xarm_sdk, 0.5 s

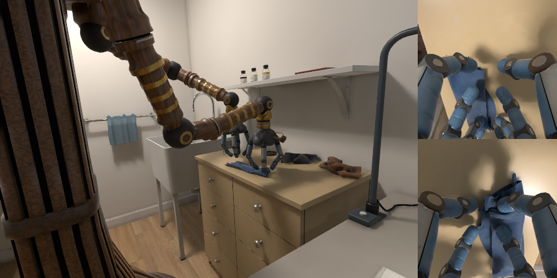R 669 -91 176, 0 1 -100, -71 71 1, 48, tips 0 -34 178, 34 0 179, 0 34 178, -34 0 179. L 662 99 206, 3 -7 -100, 71 70 -3, 48, tips 0 34 179, 34 0 179, 0 -34 179, -34 0 179. Base. Camera 0 -781 494, 48 86 -18, 86 -50 -7
right.set_servo_cartesian([669.3, -90.7, 176.4, 179.6, 0.5, -135.1])
right.set_gripper_position(210)
right.move_thumb(0.0, -34.1, 178.3)
right.move_index(34.0, -0.1, 178.6)
right.move_middle(-0.2, 33.9, 178.4)
right.move_ring(-34.4, 0.4, 178.8)
left.set_servo_cartesian([661.9, 98.7, 206.0, -178.4, 4.3, 134.9])
left.set_gripper_position(209)
left.move_thumb(0.0, 33.9, 178.9)
left.move_index(34.4, 0.0, 179.3)
left.move_middle(0.3, -33.6, 178.9)
left.move_ring(-34.0, -0.3, 178.9)
base.move(0.0, 0.0, 0.0)

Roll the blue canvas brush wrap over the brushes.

right.set_servo_cartesian([670.3, -94.2, 186.5, 179.0, 1.2, -135.1])
right.set_gripper_position(211)
right.move_index(34.4, -0.1, 178.8)
right.move_middle(-0.5, 34.8, 178.9)
right.move_ring(-34.2, 0.5, 178.9)
left.set_gripper_position(208)
left.move_index(34.2, 0.0, 179.4)
left.move_middle(0.3, -34.2, 179.0)
left.move_ring(-34.4, -0.3, 178.9)
base.move(0.2, -0.1, 0.0)
